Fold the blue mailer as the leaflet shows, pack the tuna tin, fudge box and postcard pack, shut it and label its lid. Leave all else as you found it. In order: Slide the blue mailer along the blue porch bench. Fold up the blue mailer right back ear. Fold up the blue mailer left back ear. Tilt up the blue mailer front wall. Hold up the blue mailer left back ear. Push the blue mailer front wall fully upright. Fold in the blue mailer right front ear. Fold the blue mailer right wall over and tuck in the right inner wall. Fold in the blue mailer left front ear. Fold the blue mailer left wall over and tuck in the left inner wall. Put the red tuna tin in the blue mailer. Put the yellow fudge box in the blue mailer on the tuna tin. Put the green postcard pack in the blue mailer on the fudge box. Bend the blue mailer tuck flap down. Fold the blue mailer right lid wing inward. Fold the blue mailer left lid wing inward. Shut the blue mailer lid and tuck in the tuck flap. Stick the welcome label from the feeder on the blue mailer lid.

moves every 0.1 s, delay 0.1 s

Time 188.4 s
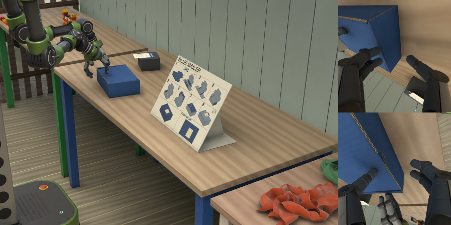C525 R412730865515595528402517494059t500461645i512537647m488537647e367676764 L418731901553576462490550586045t500530645i512465647m488471647e321675856

R526457488503509510500t500505500i500495500m500495500 L502469512494487495500t500494499i500507499m500505499
R548466482506516517500i500495500m500495500 L511475526484471490500t500494499i500507499
R568481476509522522500t500505500i500495500m500495500 L523486540474456485500t500500501i500500501m500501500
R579497472512525524500t500505500i500495500m500495500 L531495551467445483500t500503501i500500501m500498501
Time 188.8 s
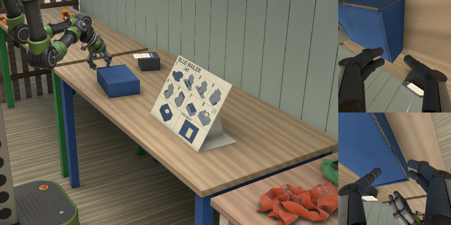C525 R421718861506595531400504506049t500466645i512532647m488532647e370675765 L420723906564569466479558578035t500525644i512472646m488474646e322674858

R582505468515526524500i500495500m500495500 L536499556464439482500
R581506466517526522500t500504500i500495500m500495500 L536501558463435483500i500501500
R571502467516523518500t500504500i500495500m500495500 L531503551467440486500
R555499472513518513500t500504500i500495500m500495500 L522504540474451490500
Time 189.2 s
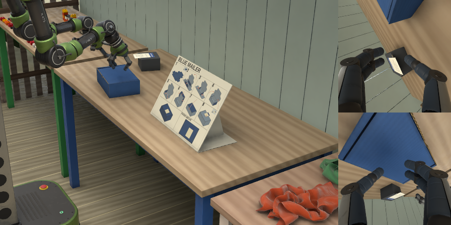C525 R447718852491588546409475532038t500471645i512526647m488526647e379674767 L433722925589545497457587525040t500528645i512471647m488472647e328671865

R536498481509512508500t500504500i500495500m500495500 L514504526483467494500
R519498490t500504500i500495500m500495500 L506502514491482497500
R507499496t500504500i500495500m500495500
Rt500504500i500495500m500495500
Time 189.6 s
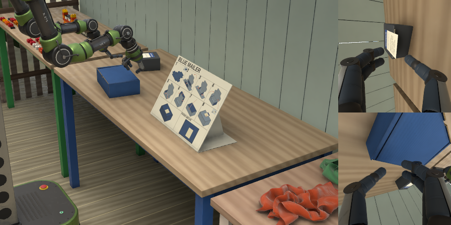C525 R459718846490582556416462540027t500476645i512520647m488520647e383673767 L438723934589541521460591491040t500529645i512472647m488472647e331670867

Rt500504500i500495500m500495500
Rt500504500i500495500m500495500
Rt500504500i500495500m500495500
Rt500504501i500495500m500495500
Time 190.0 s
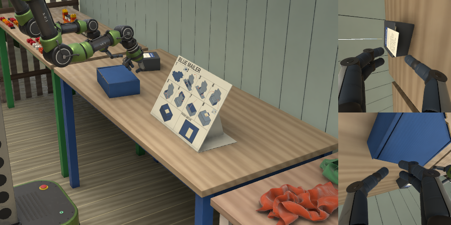C525 R459718846490582556417463540017t500480645i512514647m488514647e383673767 L437723935589541522460591491040t500529645i512472647m488472647e331670867

Rt500504501i500495500m500495500
Rt500504500i500494500m500495500
Rt500506500i500494500m500495500
Rt500506500i500495500m500495500
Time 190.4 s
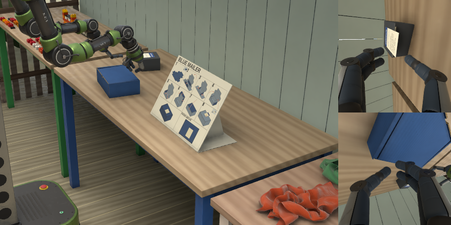C525 R459718846490582556417463540006t500485646i512508647m488509647e383673767 L438723935589541522460591491040t500529645i512472647m488472647e331670867

Rt500505500m500496500 L502502500500500498500t500495500i500505500m500506500
Rt500506500 L508507501501501495500
Rt500503499i500497499m500498499 L514513503502501491500t500495500i500505500m500506500
Rt500510495i500492496m500492496 L520518504503501487500t500495500i500505500m500506500
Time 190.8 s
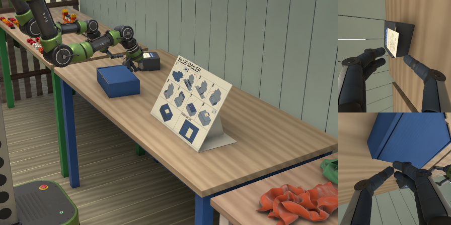C525 R459718846490582556416463540000t500492646i512504647m488505647e383673767 L439724935590538521463592491031t500525645i512476647m488477647e332669868

Rt500517491i500486493m500486493 L522520505503501486500t500495500i500505500m500506500
Rt500520489i500484492m500484492 L521517505503501488500t500495500i500505500m500506500
Rt500512493i500490495m500490495 L518512504502500492500t500495500i500505500m500506500
Rt500505498i500496498m500496498 L514507503502500495500t500495500i500505500m500506500
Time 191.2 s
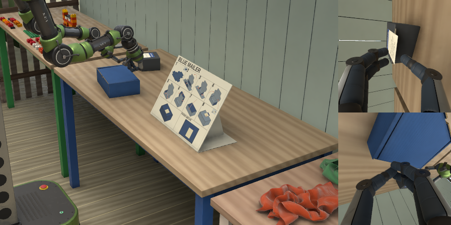C525 R460718846490582556417463540000t500497643i512501645m488501645e383673767 L447731937595523521477597495018t500518645i512482647m488484647e338666873

Rt500498501i500501501m500501501 L513504502t500495500i500505500m500506500
Ri500501500 L512501502t500495500i500505500m500506500
Rt500499500 L512501502t500495500i500505500m500506500
L511500502t500495500i500505500m500506499
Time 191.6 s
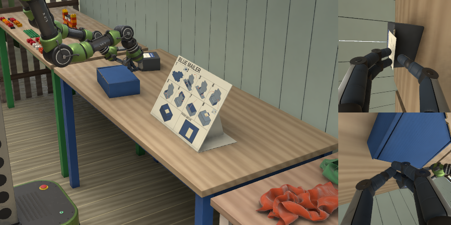C525 R459718846490582556416463540000t500494644i512503646m488503646e383673767 L451732938595521522480598496007t500513645i512487647m488490647e344662877

L509500501t500495500i500505500m500505499
Lt500495500i500505500m500501500
L502499500t500496500i500506500
Lt500496498i500504498m500505498
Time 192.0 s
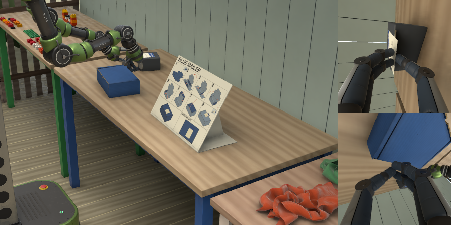C525 R459718846490582556416463540000t500494644i512503646m488503646e383673767 L453732938595521522480598496000t500508646i512492647m488492647e346660879

Lt500490495i500508496m500510496
Lt500485491i500511493m500514493
Rt500501500 Li500511495
hold
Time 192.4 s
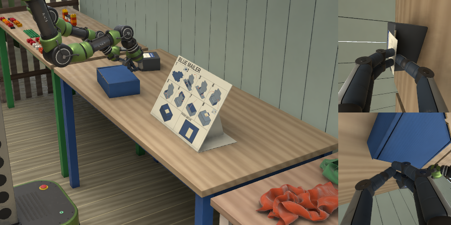C525 R459718846490582556416463540000t500494644i512503646m488503646e383673767 L454732938595521522480598496000t500507645i512493646m488493646e347659879

Ri500499500 Li500510496
hold
L500499499m500512495
L499495499
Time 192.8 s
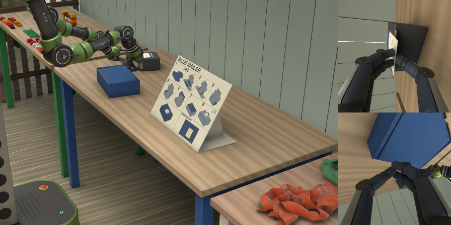C525 R459718846490582556416463540000t500494644i512503646m488503646e383673767 L454732939595521522480598496000t500506644i512493646m488494646e347659879

Rm500499499 L498490499
L496481498500500498500
L494474498500500496500
L491465497501500493500
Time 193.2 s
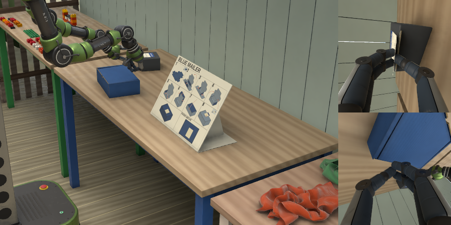C525 R460718846490582556417463540000t500494644i512503646m488503646e383673767 L453727938596519522482598496000t500506644i512493646m488494646e343662876

L490459494502500492500
L487460477502499493500
L483465456502497495500
Rm500499500 L478475436502496498500
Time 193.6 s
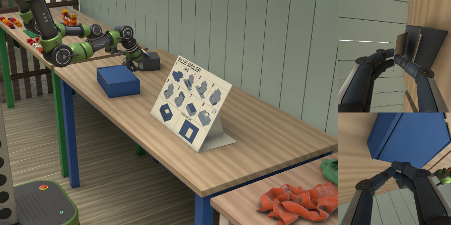C525 R459718846490582556416463540000t500494644i512503646m488503646e383673767 L450716933597512523488599497000t500506644i512493646m488494646e333669867

L475482424502495499500
L474488419501495500500
L474492417500495500500
L475495417500495500500t500488494i500510495
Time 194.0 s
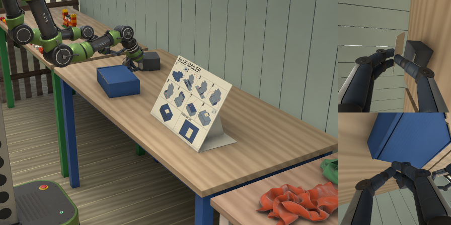C525 R459718846490582556417463540000t500494644i512503646m488503646e383673767 L442711908595512529488599498000t500506644i512493646m488494646e316676850

L476497417500496500500
L477499417500496500500
L478502418499497500500
L477507419499497500500
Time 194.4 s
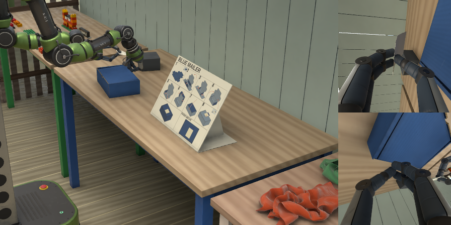C525 R459718846490582556417463540000t500494644i512503646m488503646e384673767 L434711881593513534487599497000t500506644i512494646m488494646e301676843

L477512423499498500500
L479514437499498500500
L484514454
L489510474
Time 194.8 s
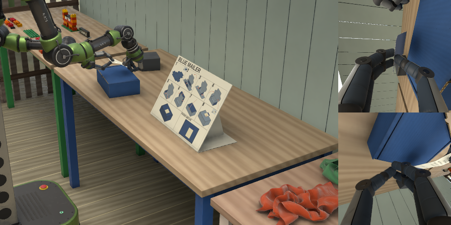C525 R459718846490582556416463540000t500494644i512503646m488503646e384673767 L427715859592514536487599495000t500506644i512494646m488494646e293676845

L495506487
hold
hold
hold
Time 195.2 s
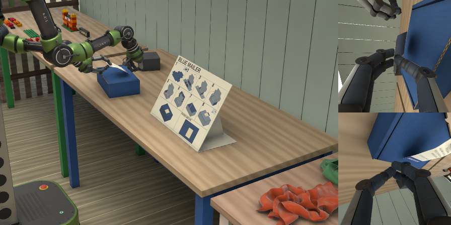C525 R460718846490582556417463540000t500494644i512503646m488503646e384673767 L426716856592514536487599495000t500506644i512494646m488494646e293675846

R495501508 L500504500499500501500
R492504518 L501509500499500503500
R487507531 L501514500498500506500
R484509539 L501515500497500508500
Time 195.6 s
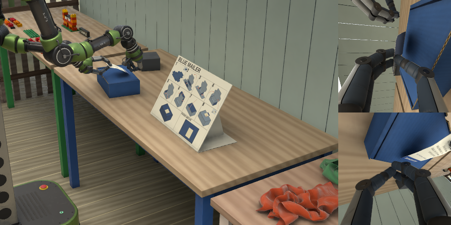C525 R458719850490582556417463540000t500494644i512503646m488503646e384672769 L427719856592517536484599494000t500506644i512494646m488494646e294676846

R482511541 L500515500495500511500
R484511539 L499514500494500514500
R487512528 L498511499493500519500
R492512518 L498509499492500521500t500488495m500513494
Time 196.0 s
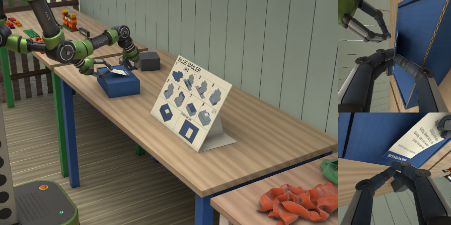C525 R453723863490582556417463540000t500494644i512503646m488503646e386671775 L427724857588532534470595488000t500506644i512494646m488494646e298676845

R495513508 L499505498493500517500
R498513503
R499513500
R499512500
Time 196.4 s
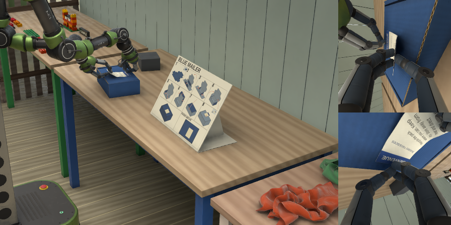C525 R452727866490582556416463540000t500494644i512503646m488503646e386670776 L426726856582547532456588483000t500506644i512494646m488494646e302676845

R499511499
R498509499
R497503498
R494498497
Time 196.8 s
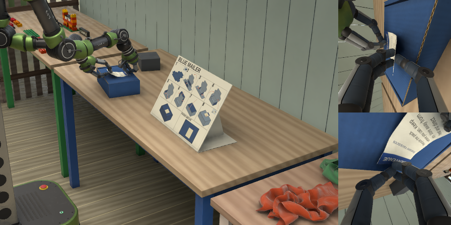C525 R452727866490582557417462540000t500494644i512503645m488503646e386670776 L426726856582547532456588483000t500506645i512494646m488494646e303676844

R487498494 L499500500
R480502491
R481507492
R487512494
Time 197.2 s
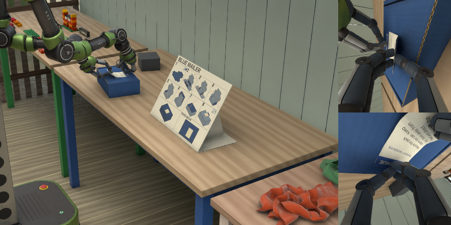C525 R448727864491582557416463540000t500494645i512502646m488503646e383672773 L426726856582547532456588483000t500506645i512494646m488494646e302676845

R494513497
R497512497
hold
hold
